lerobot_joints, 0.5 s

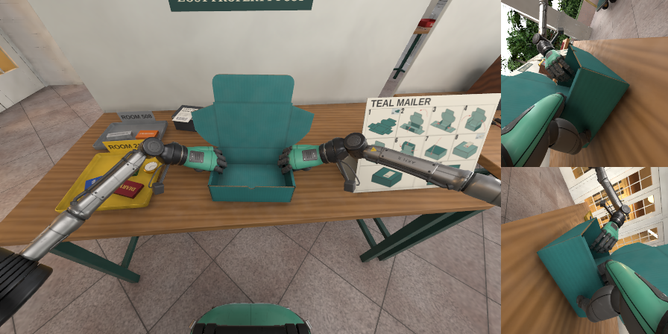R joints 72 55 -83 91 -57 37 83, 553 -130 827, 44 23 -87, -14 97 19, 3, tips 16 41 122, 25 59 125, 3 58 125, -13 59 121, -28 61 109. L joints 38 40 -35 93 85 -58 -84, 555 123 820, 46 -18 -87, 10 98 -15, 4, tips 13 -40 122, 21 -59 125, 4 -60 125, -12 -60 122, -28 -63 109. Torso joints 229. Base. Head 0 39. Camera 147 -1 1279, 68 0 -73, 0 -100 0
{"right_j1.pos": 72.5, "right_j2.pos": 55.1, "right_j3.pos": -82.7, "right_j4.pos": 91.3, "right_j5.pos": -56.8, "right_j6.pos": 37.5, "right_j7.pos": 82.7, "right_grip.pos": 3, "right_thumb_x.pos": 16.3, "right_thumb_y.pos": 40.7, "right_thumb_z.pos": 122.0, "right_index_x.pos": 25.4, "right_index_y.pos": 58.5, "right_index_z.pos": 125.4, "right_middle_x.pos": 3.0, "right_middle_y.pos": 58.4, "right_middle_z.pos": 124.6, "right_ring_x.pos": -12.6, "right_ring_y.pos": 58.7, "right_ring_z.pos": 121.1, "right_little_x.pos": -27.6, "right_little_y.pos": 60.5, "right_little_z.pos": 109.1, "left_j1.pos": 38.2, "left_j2.pos": 40.1, "left_j3.pos": -34.5, "left_j4.pos": 93.2, "left_j5.pos": 85.0, "left_j6.pos": -57.6, "left_j7.pos": -84.0, "left_grip.pos": 5, "left_thumb_x.pos": 13.0, "left_thumb_y.pos": -40.2, "left_thumb_z.pos": 122.5, "left_index_x.pos": 21.2, "left_index_y.pos": -59.4, "left_index_z.pos": 125.4, "left_middle_x.pos": 3.6, "left_middle_y.pos": -59.7, "left_middle_z.pos": 125.5, "left_ring_x.pos": -12.4, "left_ring_y.pos": -60.1, "left_ring_z.pos": 122.2, "left_little_x.pos": -27.7, "left_little_y.pos": -63.3, "left_little_z.pos": 108.9, "t1.pos": 229.2, "forward.pos": 0.0, "left.pos": 0.0, "turn_left.pos": 0.0, "pan.pos": 0.1, "tilt.pos": 39.1}

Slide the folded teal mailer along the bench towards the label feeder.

{"right_j1.pos": 72.1, "right_j2.pos": 55.6, "right_j3.pos": -82.3, "right_j4.pos": 91.6, "right_j5.pos": -56.1, "right_j6.pos": 37.6, "right_j7.pos": 82.1, "right_grip.pos": 0, "right_thumb_x.pos": 20.7, "right_thumb_y.pos": 76.0, "right_thumb_z.pos": 100.5, "right_index_x.pos": 19.2, "right_index_y.pos": 35.9, "right_index_z.pos": 114.8, "right_middle_x.pos": 4.1, "right_middle_y.pos": 47.0, "right_middle_z.pos": 119.3, "right_ring_x.pos": -12.1, "right_ring_y.pos": 53.5, "right_ring_z.pos": 119.0, "right_little_x.pos": -27.5, "right_little_y.pos": 58.0, "right_little_z.pos": 108.5, "left_j1.pos": 37.9, "left_j2.pos": 40.4, "left_j3.pos": -34.3, "left_j4.pos": 93.6, "left_j5.pos": 85.1, "left_j6.pos": -57.4, "left_j7.pos": -84.0, "left_grip.pos": 0, "left_thumb_x.pos": 15.6, "left_thumb_y.pos": -52.2, "left_thumb_z.pos": 118.3, "left_index_x.pos": 20.6, "left_index_y.pos": -49.9, "left_index_z.pos": 122.1, "left_middle_x.pos": 4.2, "left_middle_y.pos": -54.2, "left_middle_z.pos": 123.6, "left_ring_x.pos": -11.8, "left_ring_y.pos": -55.2, "left_ring_z.pos": 120.3, "left_little_x.pos": -27.0, "left_little_y.pos": -62.5, "left_little_z.pos": 108.7, "t1.pos": 229.3, "forward.pos": 74.2, "left.pos": 21.2, "turn_left.pos": 3.3, "pan.pos": 0.1, "tilt.pos": 39.1}
